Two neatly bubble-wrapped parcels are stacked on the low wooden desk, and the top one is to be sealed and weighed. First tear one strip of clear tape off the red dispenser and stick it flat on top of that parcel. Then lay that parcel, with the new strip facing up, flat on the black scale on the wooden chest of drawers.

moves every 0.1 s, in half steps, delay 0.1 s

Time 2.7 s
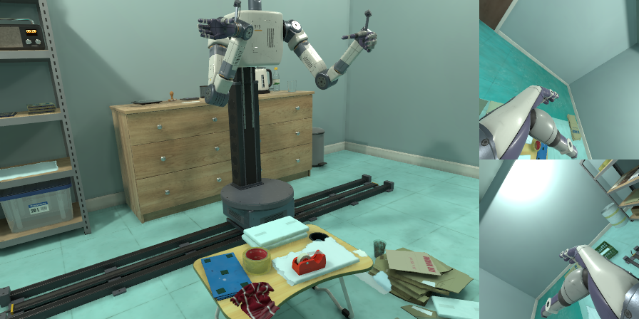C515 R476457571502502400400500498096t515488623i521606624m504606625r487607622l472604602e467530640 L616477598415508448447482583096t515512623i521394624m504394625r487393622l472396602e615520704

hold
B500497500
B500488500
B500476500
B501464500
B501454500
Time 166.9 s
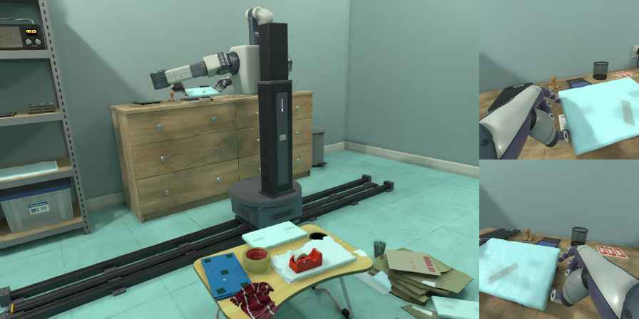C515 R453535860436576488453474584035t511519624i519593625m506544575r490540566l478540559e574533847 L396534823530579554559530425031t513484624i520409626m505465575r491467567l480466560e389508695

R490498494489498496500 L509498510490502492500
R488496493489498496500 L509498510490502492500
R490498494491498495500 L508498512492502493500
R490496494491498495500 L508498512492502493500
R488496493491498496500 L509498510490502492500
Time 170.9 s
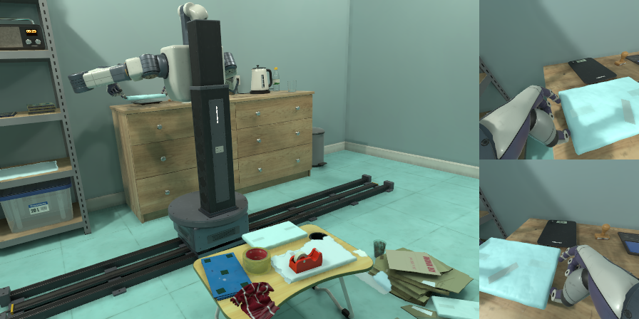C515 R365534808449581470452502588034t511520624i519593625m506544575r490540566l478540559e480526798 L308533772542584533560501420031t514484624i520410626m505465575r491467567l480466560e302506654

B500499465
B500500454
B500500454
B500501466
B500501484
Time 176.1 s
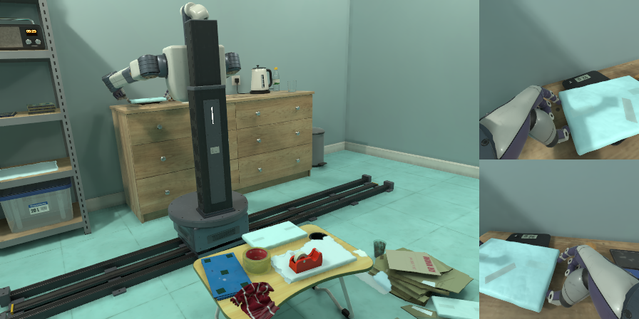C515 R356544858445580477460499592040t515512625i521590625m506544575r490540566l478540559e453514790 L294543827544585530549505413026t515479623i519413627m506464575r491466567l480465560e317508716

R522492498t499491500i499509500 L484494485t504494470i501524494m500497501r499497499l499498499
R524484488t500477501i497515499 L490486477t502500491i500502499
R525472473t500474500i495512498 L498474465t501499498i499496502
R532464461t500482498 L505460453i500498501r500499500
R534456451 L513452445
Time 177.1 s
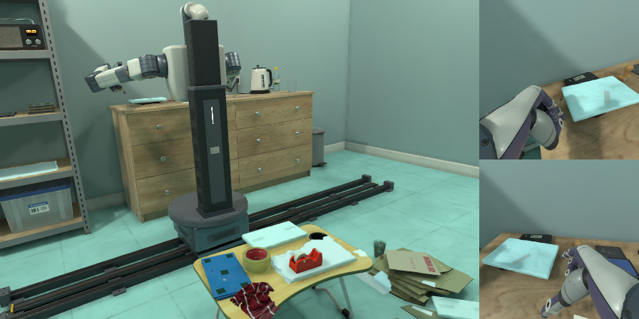C515 R372527840444580478460498592072t515488623i515605624m506544575r490540566l478540559e477520794 L298526804544585530550505413000t521456581i517453624m506456575r490460566l477462559e304506691

R543448437 L531446426
R539452444 L526452433
R529462458 L519462450
R519474473 L512474468
R509488488
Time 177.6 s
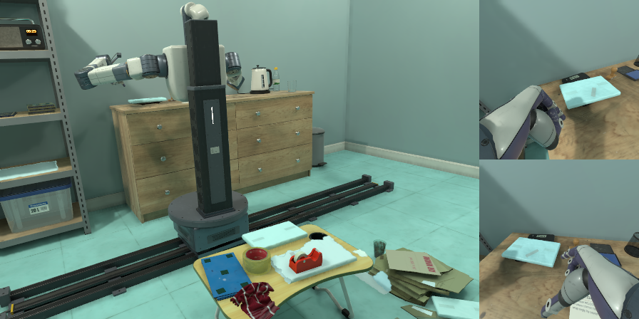C515 R381516827444580477460498592072t515488623i515606624m506544575r490540566l478540559e488519795 L305515788544585530550505413000t521456581i517454624m506456575r490460566l477462559e299502674

L501498496
hold
hold
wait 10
Lt500499504i499494502m500500502
Lt499503519i498480504m499498515r500501508l501501503
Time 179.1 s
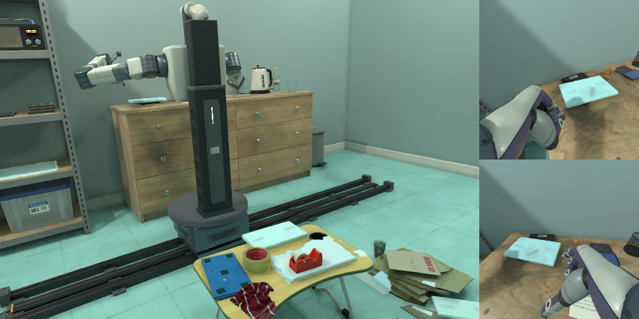C515 R382515826445580477460499591072t515488623i515606624m506544575r490540566l478540559e489518795 L305514787544585530549505413000t521456581i517454624m506456575r490460566l477462559e299501673

Lt496522539i500459504m498484537r499495532l502503518
Lt494550539i502452500m498451547r498465553l498484543
Lt495553523i502461497m499442534r496436546l494449544
Lt498536504i504477495m500460514r498439523l493436525
Lt500515497i503490497m500479500r501469503l496452502
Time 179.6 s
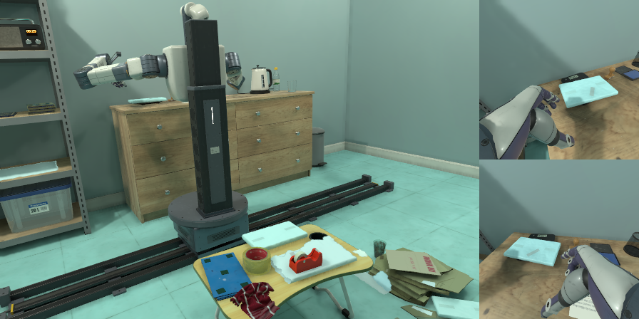C515 R382515826445580477460499592072t515488623i515606624m506544575r490540566l478540559e489518795 L305514787544585530549505413084t515504625i518401626m504407626r487416623l474433608e299501673

Lt500505499m500491500r501487498l499477493
Lm500494500l500491495
hold
hold
Ll500499500
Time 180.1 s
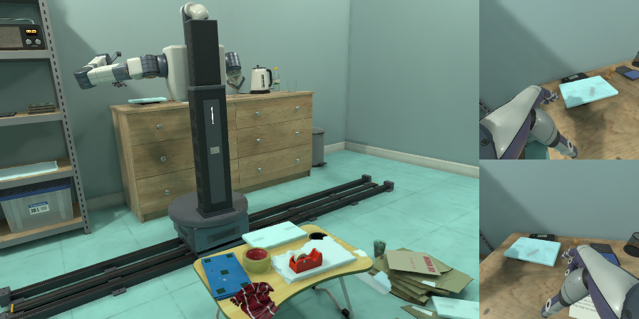C515 R382515826445580477460499592072t515488623i515606624m506544575r490540566l478540559e489518795 L305514787544585530549505413096t515512623i521398625m504394626r487393622l472396602e299501673

hold
hold
hold
hold
hold
hold
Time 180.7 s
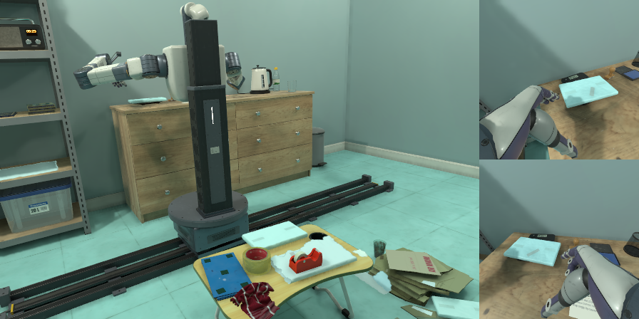C515 R382515826445580477460499592072t515488623i515606624m506544575r490540566l478540559e489518795 L305514787544585530549505413096t515512623i521398625m504394626r487393622l472396602e299501673

hold
hold
hold
hold
hold
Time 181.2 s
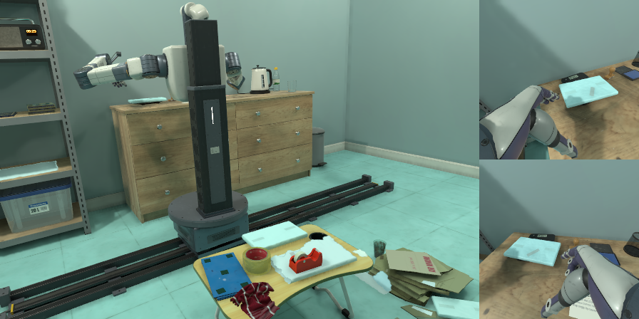C515 R382515826445580477460499592072t515488623i515606624m506544575r490540566l478540559e489518795 L305514787544585530549505413096t515512623i521398625m504394626r487393622l472396602e299501673

done
